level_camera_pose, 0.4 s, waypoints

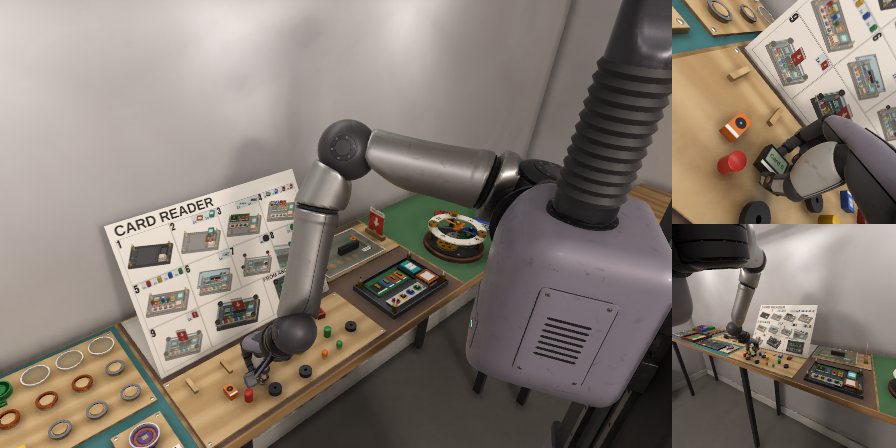R -107 711 607, 0 100 0, -67 0 74, 12, tips 13 22 105, 13 56 106, 5 36 62, -8 34 55. Base. Camera 724, 3 52 85, 100 -6 0
R473678402500600500433500574012t500500500i500500500m500500500r500500500 B500500500

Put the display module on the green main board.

R473674402500600500433500574000t501517495i503484495m500500496r500500496
